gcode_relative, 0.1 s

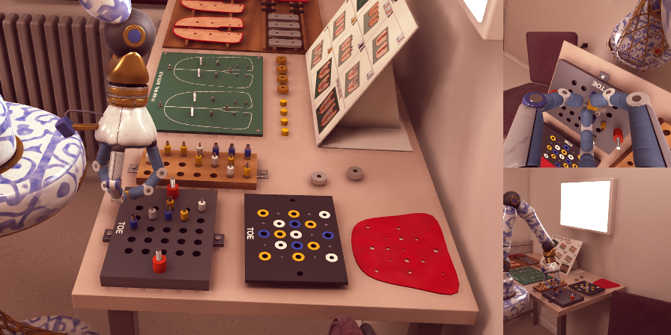R 334 -114 83, -4 -35 -94, 10 93 -35, 12, tips 0 -15 132, 12 6 132, -12 6 132. Base. Camera 513 -882 702, 1 81 -58, 100 1 4

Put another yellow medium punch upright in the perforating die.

G91 G1 X1.1 Y-10.4 Z0.4 A-3.4 B0.4 C0.0 S9.9
